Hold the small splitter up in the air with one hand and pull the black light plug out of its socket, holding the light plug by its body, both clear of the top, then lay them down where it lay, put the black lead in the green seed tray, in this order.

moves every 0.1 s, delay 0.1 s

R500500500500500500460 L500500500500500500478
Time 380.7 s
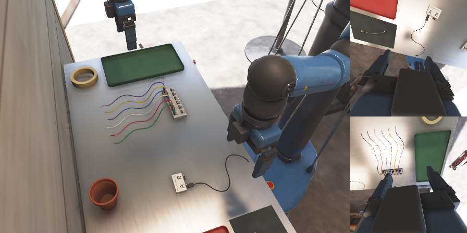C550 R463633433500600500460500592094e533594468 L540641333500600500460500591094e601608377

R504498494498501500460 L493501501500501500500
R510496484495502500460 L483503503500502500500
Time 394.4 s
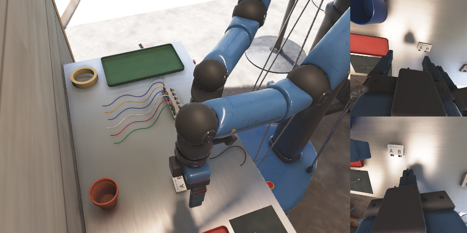C550 R513672355486596477448513585004e557618442 L509659321497600498472501596088e577618364

R504520484510495503500 L517481457498498501504
R504521490506497502500 L515483462498499501500
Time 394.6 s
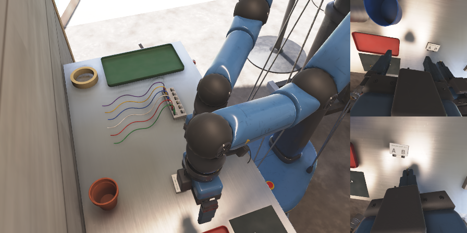C550 R514676350484597484444504583004e556612434 L513655311496600497471501596092e577616359

R502520496503498501500 L512485468499499501500
R501517500 L509488477499499501500
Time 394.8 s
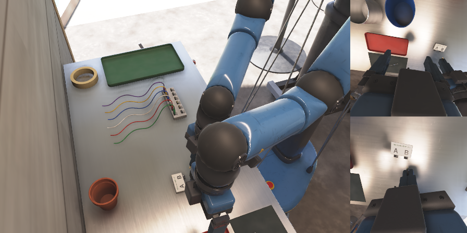C550 R515681348483598488443500582004e555605428 L516652302495600496470502595092e578614355

R500510501500500500514 L506492485
R500505501 L503496493
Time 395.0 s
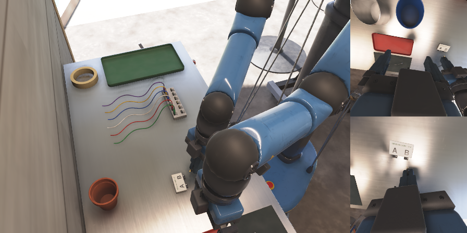C550 R515684348483598488442500582004e554602426 L518650298495600496470502595092e578613352

hold
hold
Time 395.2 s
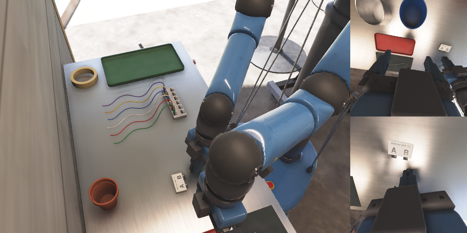C550 R515685348483598488442500582004e554601425 L519649297495600496470503595092e578612351

hold
hold
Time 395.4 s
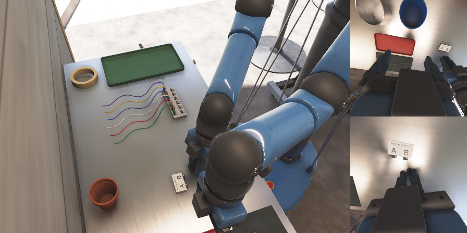C550 R515685348483598488442500582018e554601425 L518649297495600496470503595092e578612351

R501498501
R503487502500500499500
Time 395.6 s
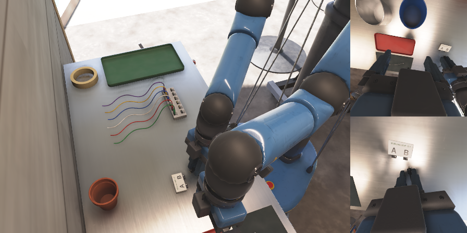C550 R515685348483598488442500582018e554601425 L518649297495600496470503595092e578612351

R506477504501500498508
R514475510502500497500 L501499500
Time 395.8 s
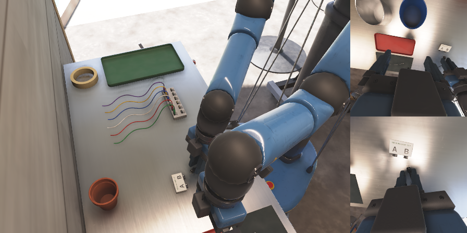C550 R515681349484598488442500582018e555603427 L518649297495600496470503595092e578612351

R521479515503500496510
R519486514503500496500
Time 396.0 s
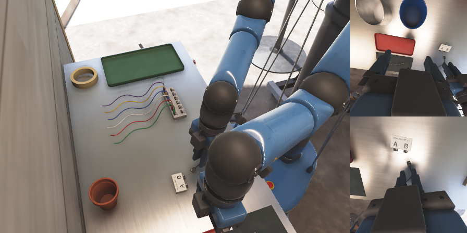C550 R519676351486599490442500582019e556608430 L519649297495600496470503595092e578612351

R513491510503500497500
R507496505
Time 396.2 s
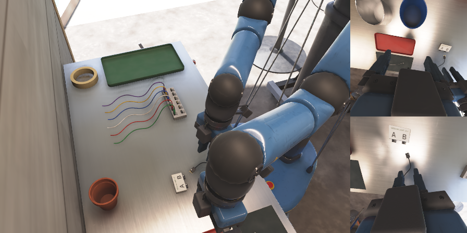C550 R523673354489599492442500582028e558611433 L519649297495600496470503595092e579612351

hold
hold
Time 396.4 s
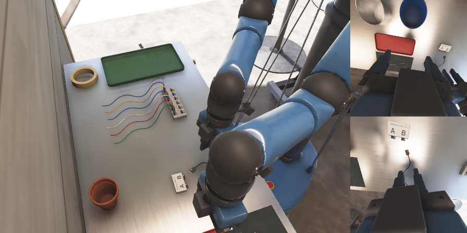C550 R524672355490599493442500582028e559612434 L519649297495600496470503595092e579612351

hold
hold
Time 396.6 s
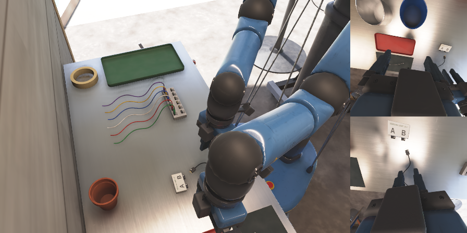C550 R524673355490599493442500582028e559612433 L519649297495600496470503595092e579612351

hold
R509504500501500498500
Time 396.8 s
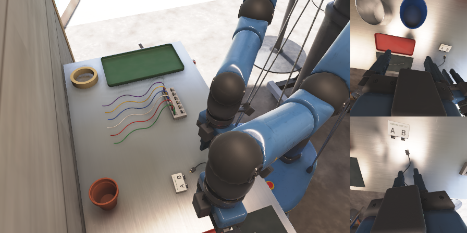C550 R524673355490599493442500582028e559612433 L519649297495600496470503595092e579612351

R518509500502500496500
R526513500503500495500 L500500500
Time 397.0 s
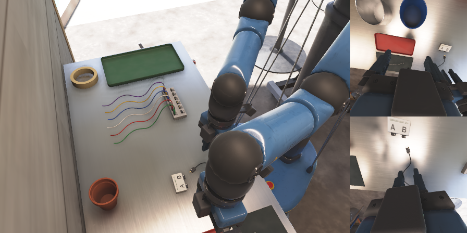C550 R526674355492600494442500582028e559612433 L519649297495600496470503595092e579612351

R529516500504500494500
R524519500504500495500
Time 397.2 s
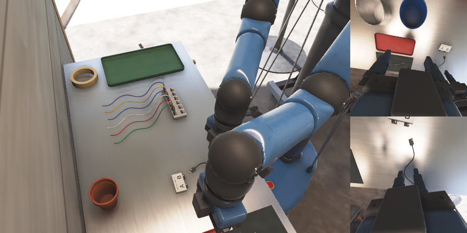C550 R532677355496600497442500582028e561612432 L519649297495600496470503595092e579612351

R516520500502500497500
R508517501
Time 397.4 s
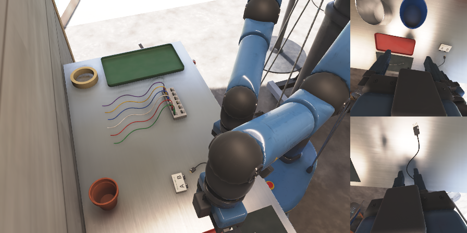C550 R537682355499600500442500582028e562610430 L519649297495600496470503595092e579612351

R502512500
R500506500
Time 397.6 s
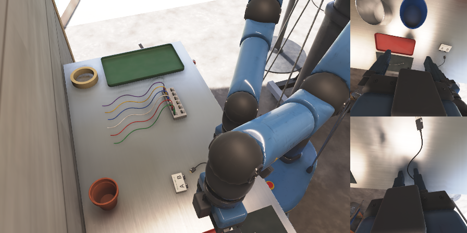C550 R538685355500600500442500582028e562610430 L519649297495600496470503595092e579612351

hold
hold
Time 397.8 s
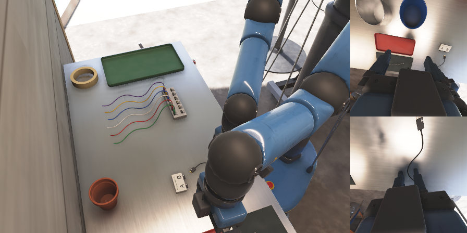C550 R538686355500600500442500582028e562609429 L519649297495600496470503595092e579612351

R500500500500500500472
hold
hold
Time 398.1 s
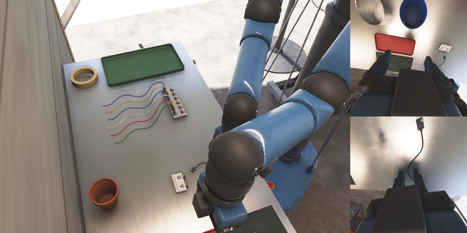C550 R538686355500600500442500582028e562609429 L519649297495600496470503595092e578612351

hold
hold
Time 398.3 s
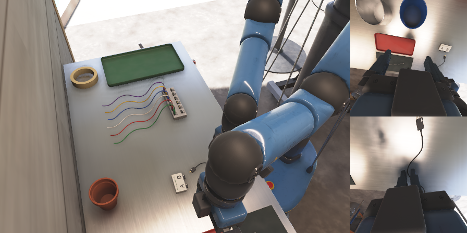C550 R538686355500600500442500582007e562609429 L519649297495600496470503595092e579612351

hold
R500498500
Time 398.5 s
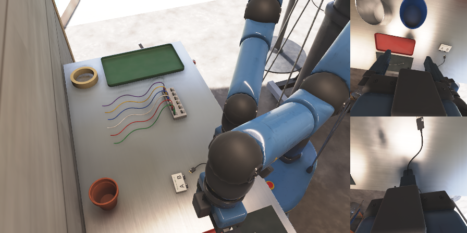C550 R538686355500600500442500582001e562609429 L519649297495600496470503595092e579612351

R499490501
R498481502
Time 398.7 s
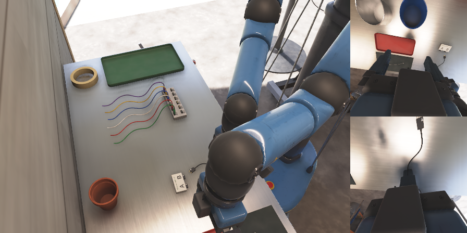C550 R538685355500600500442500582001e562609429 L519649297495600496470503595092e579612351

R496471503
R493464504499500500500
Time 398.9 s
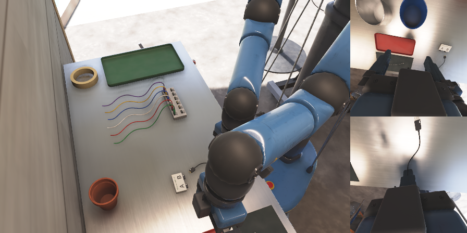C550 R537680355500600500442500582001e562611431 L519649297495600496470503595092e579612351

R490459505498501501500
R488457508496502502500
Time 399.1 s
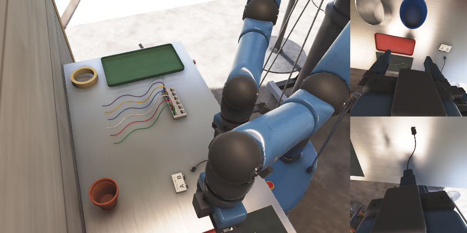C550 R536672356499600498442501582001e562612433 L519649297495600496470503595092e578612351

R485457510494503502500
R484459511493504503500
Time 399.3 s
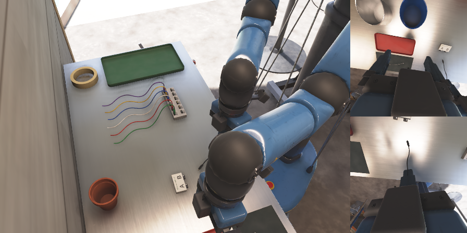C550 R533662358498600494444504583001e562614435 L519649297495600496470503595092e578612351

R484462511493505503500
R485466510493504503500
